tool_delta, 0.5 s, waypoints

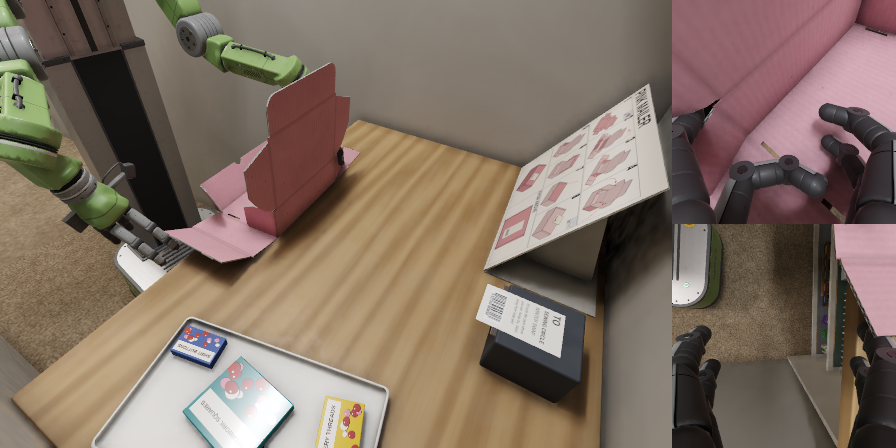R -370 501 477, 27 95 16, 85 -16 -50, 126, tips 18 -74 147, 18 74 146, -18 74 146, -18 -74 147. L -40 481 715, 25 62 -75, -97 17 -18, 87, tips 18 37 140, 18 -66 146, -18 22 98, -18 46 146. Base. Camera 1318, 2 68 73, 100 -3 0

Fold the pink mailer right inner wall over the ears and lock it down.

R556522460498492503500t500500500i500500500m500500500r500500499 L484505509501498503496t500500500i500504501m500500500r500515498 B500500500
